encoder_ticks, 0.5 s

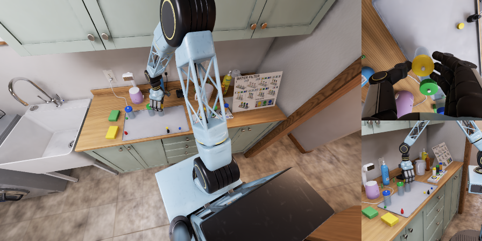R joints 3 33 10 110 -9 38 -125, 678 54 1015, 0 0 -100, -74 68 0, 51, tips 0 -35 175, 30 33 177, 0 39 178, -30 34 177. Torso joints 591. Camera 6 173 1732, 53 -24 -81, -41 -91 0
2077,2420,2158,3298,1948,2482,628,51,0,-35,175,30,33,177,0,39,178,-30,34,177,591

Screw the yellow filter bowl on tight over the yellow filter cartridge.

2103,2367,2154,3322,1968,2508,584,35,0,-15,170,30,21,175,0,15,173,-30,20,175,591
